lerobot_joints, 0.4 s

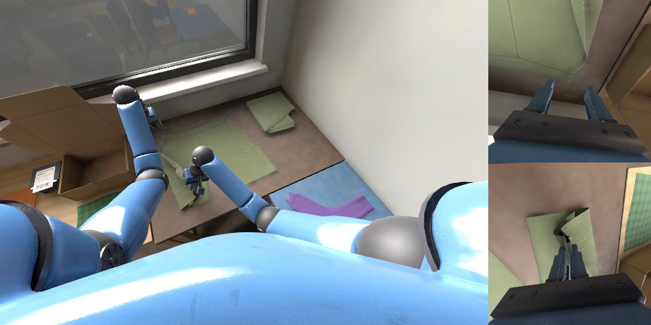R joints -47 21 92 21 -99 31, 378 215 76, -11 39 -91, -35 85 40, 10. L joints 18 38 83 -1 -108 4, 640 406 162, 19 8 -98, -39 92 0, 60. Torso joints 652. Base. Camera 97 -2 761, 50 -2 -87, -4 -100 0
{"right_j1.pos": -46.8, "right_j2.pos": 20.8, "right_j3.pos": 92.1, "right_j4.pos": 20.6, "right_j5.pos": -99.3, "right_j6.pos": 31.0, "right_grip.pos": 11, "left_j1.pos": 18.5, "left_j2.pos": 37.8, "left_j3.pos": 82.6, "left_j4.pos": -0.9, "left_j5.pos": -108.2, "left_j6.pos": 4.1, "left_grip.pos": 64, "t1.pos": 652.4, "forward.pos": 0.0, "left.pos": 0.0, "turn_left.pos": 0.0}

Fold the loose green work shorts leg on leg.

{"right_j1.pos": -48.6, "right_j2.pos": 20.8, "right_j3.pos": 92.1, "right_j4.pos": 20.6, "right_j5.pos": -98.6, "right_j6.pos": 31.8, "right_grip.pos": 6, "left_j1.pos": 18.6, "left_j2.pos": 37.8, "left_j3.pos": 82.6, "left_j4.pos": -0.8, "left_j5.pos": -108.2, "left_j6.pos": 4.0, "left_grip.pos": 64, "t1.pos": 652.4, "forward.pos": 8.4, "left.pos": -4.9, "turn_left.pos": -0.8}
